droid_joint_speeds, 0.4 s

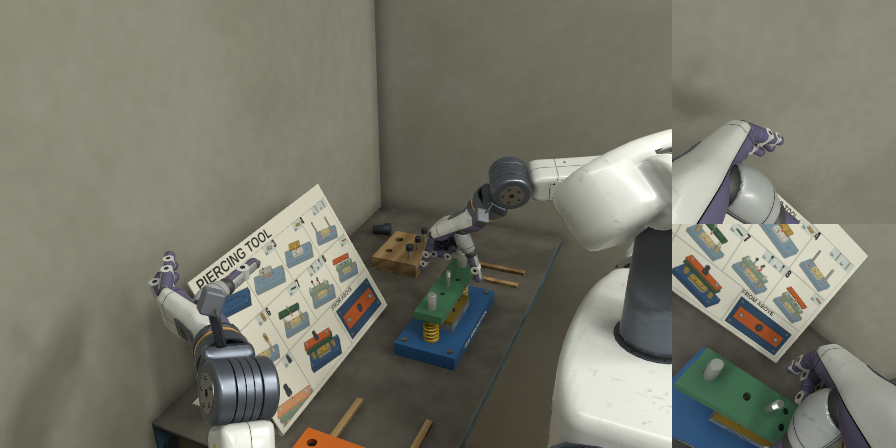R joints 52 104 -52 123 81 -53 28, 432 -443 955, 0 0 -100, 100 0 0, 70, tips 15 -12 123, 15 102 125, 6 43 75, -10 40 66, -21 39 60. L joints 46 26 -24 120 36 -49 113, 586 46 1196, 28 -95 13, -96 -28 2, 96, tips 15 12 123, 21 -106 124, 4 -106 125, -13 -107 122, -28 -104 102. Torso joints 616. Base. Camera 43 628 1632, 46 -77 -45, -87 -48 -6

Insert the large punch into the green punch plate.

[0.02, -0.18, 0.16, -0.32, 0.15, -0.16, -0.59, 0.54, 0.000, 0.051, 0.004, 0.000, -0.045, 0.003, 0.000, 0.000, 0.000, 0.000, 0.000, 0.000, 0.000, 0.000, 0.000, 0.00, 0.00, 0.00, 0.00, 0.00, 0.00, 0.00, 0.00, 0.000, 0.000, 0.000, 0.000, 0.000, 0.000, 0.000, 0.000, 0.000, 0.000, 0.000, 0.000, 0.000, 0.000, 0.000, 0.000, 0.000, 0.000, 0.000]
